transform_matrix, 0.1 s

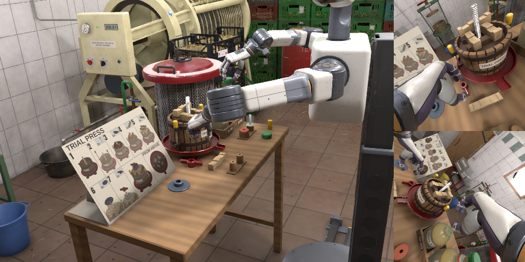R 507 -214 1086, 34 1 -94, 76 59 28, 32, tips 15 23 125, 24 70 125, 7 70 125, -10 40 66, -22 39 59. L 539 95 916, 1 -25 -97, -99 13 -5, 38, tips 15 -20 124, 24 -73 125, 7 -74 125, -10 -40 66, -22 -39 59. Base. Camera 25 1417 1530, 35 -86 -38, -93 -35 -7
right matrix: -0.559 0.756 0.339 0.507 0.805 0.593 0.005 -0.214 -0.197 0.276 -0.941 1.086; gripper: 0.032; thumb: 0.015 0.023 0.125; index: 0.024 0.070 0.125; middle: 0.007 0.070 0.125; ring: -0.010 0.040 0.066; little: -0.022 0.039 0.059
left matrix: -0.139 -0.990 0.011 0.539 -0.959 0.132 -0.251 0.095 0.247 -0.046 -0.968 0.916; gripper: 0.038; thumb: 0.015 -0.020 0.124; index: 0.024 -0.073 0.125; middle: 0.007 -0.074 0.125; ring: -0.010 -0.040 0.066; little: -0.022 -0.039 0.059
base: 0.000 0.000 0.000

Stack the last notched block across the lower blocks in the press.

right matrix: -0.559 0.756 0.341 0.508 0.805 0.593 0.005 -0.214 -0.198 0.277 -0.940 1.088; thumb: 0.016 0.023 0.125; middle: 0.006 0.070 0.125; ring: -0.010 0.040 0.065; little: -0.021 0.039 0.059
left matrix: -0.141 -0.990 0.018 0.511 -0.960 0.132 -0.246 0.105 0.241 -0.052 -0.969 0.873; ring: -0.010 -0.040 0.065; little: -0.021 -0.039 0.059
